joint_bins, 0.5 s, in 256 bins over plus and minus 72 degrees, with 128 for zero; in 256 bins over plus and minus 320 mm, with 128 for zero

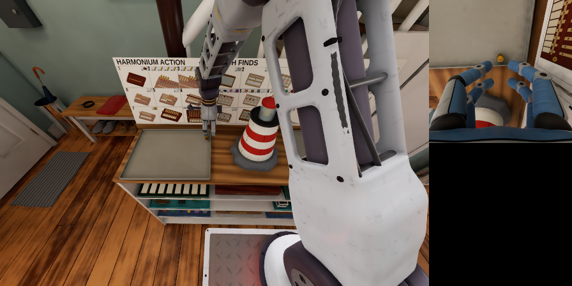R joints -23 36 103 0 41 23, 793 222 69, -1 0 -100, 100 -1 -1, 26, tips 19 -21 147, 18 21 147, -18 21 147, -18 -21 147. Torso joints 404. Base. Camera 292 191 552, 66 1 -76, 2 -100 0

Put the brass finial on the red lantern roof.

128 130 128 128 126 128 53 128 128 128 128 128 128 128 128 128 128 128 128 128 128 128 128
